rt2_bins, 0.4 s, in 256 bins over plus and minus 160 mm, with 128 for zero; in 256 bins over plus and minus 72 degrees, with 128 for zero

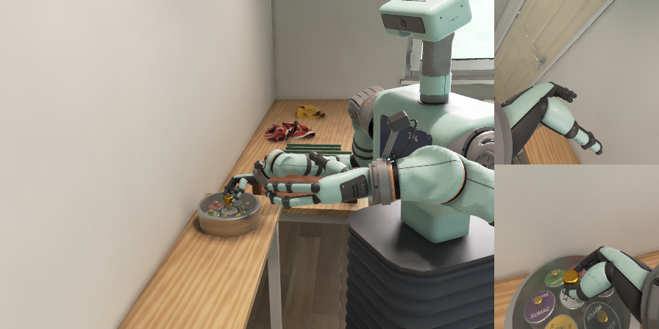R 381 -473 86, 69 29 -66, 39 -92 0, 14, tips 13 21 104, 14 57 104, 5 38 53. L 461 249 471, 40 -92 -1, -89 -39 23, 81, tips 13 10 103, 18 -89 104, 3 -89 105. Base. Camera 713 839 746, -27 -89 -37, -95 31 -6

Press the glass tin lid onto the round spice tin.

0 129 128 132 128 128 128 254 128 128 128 128 127 128 128 128 128 128 128 128 128 128 128 0 128 128 128 128 128 128 128 128 128 128 128 128
